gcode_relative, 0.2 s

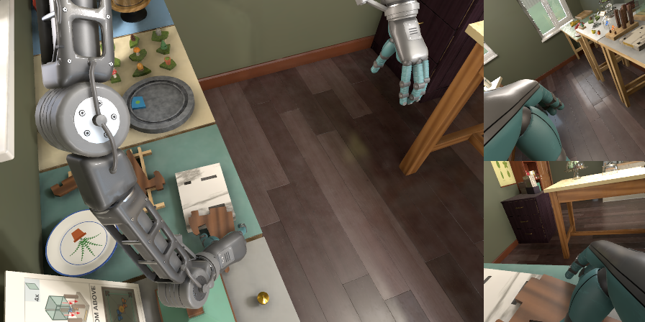R 282 -377 29, -45 50 -74, 74 67 0, 52, tips 15 1 125, 15 93 125, 6 44 74, -10 40 66. L 516 19 268, 0 -10 -100, -72 69 -7, 96, tips 15 12 123, 21 -106 124, 4 -106 125, -13 -107 122. Base. Camera 481 -668 837, -25 51 -82, 90 43 -1

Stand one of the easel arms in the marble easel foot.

T1 G91 G1 X-0.9 Y0.3 Z-3.1 A0.0 B0.0 C0.0 S51.5
